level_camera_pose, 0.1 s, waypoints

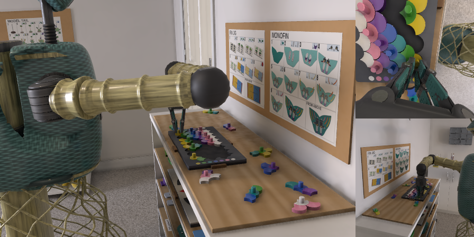R -19 425 1462, 0 100 0, -100 0 7, 12. Base. Camera 479, -1 26 97, 100 5 0
R495606616500600500400500507012 B500500500

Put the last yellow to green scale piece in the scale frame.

R495607616500600500400500506000
